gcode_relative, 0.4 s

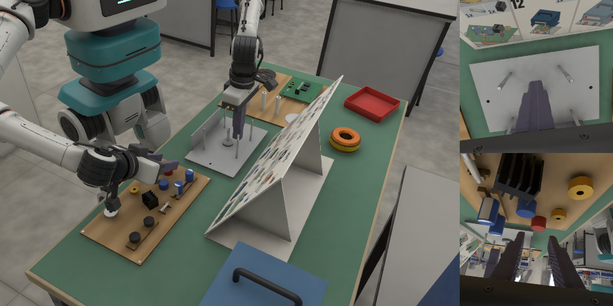R 455 -201 44, -14 81 -57, -99 -17 0, 40. L 530 10 49, 0 0 -100, 17 -99 0, 0. Base. Camera 988 -679 686, -43 62 -65, 79 61 5

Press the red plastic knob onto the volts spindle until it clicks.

T1 G91 G1 X-0.4 Y2.7 Z-25.2
T2 G91 G1 X0.6 Y-0.2 Z-28.7 A0.0 B0.0 C0.0 S0.2
